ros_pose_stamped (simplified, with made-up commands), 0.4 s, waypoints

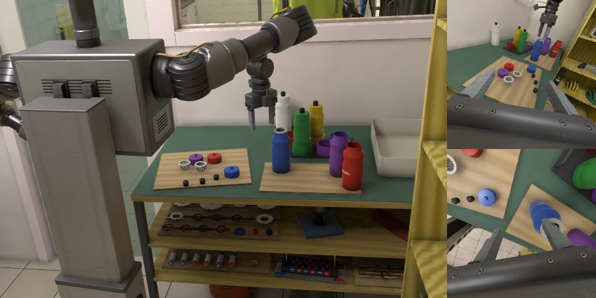R 522 -355 206, 0 0 -100, 73 -69 0, 75. L 379 113 201, 50 -85 -18, -86 -51 -1, 95. Base. Camera -1026 -658 830, 87 26 -41, 25 -97 -7
right_pose: {position: {x: 0.5225, y: -0.3553, z: 0.2059}, orientation: {x: 0.918, y: 0.397, z: 0.000, w: 0.002}}
right_gripper: {position: 0.0748}
left_pose: {position: {x: 0.3785, y: 0.1131, z: 0.2007}, orientation: {x: 0.665, y: -0.382, z: 0.559, w: 0.316}}
left_gripper: {position: 0.0954}
base: {forward: 0.0000, left: 0.0000, turn_left: 0.000}

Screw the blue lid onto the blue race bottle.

right_pose: {position: {x: 0.4915, y: -0.2747, z: 0.1416}, orientation: {x: 0.769, y: 0.640, z: -0.001, w: 0.000}}
left_pose: {position: {x: 0.3790, y: 0.1134, z: 0.2005}, orientation: {x: 0.665, y: -0.382, z: 0.558, w: 0.316}}
base: {forward: 0.0002, left: 0.0000, turn_left: 0.000}
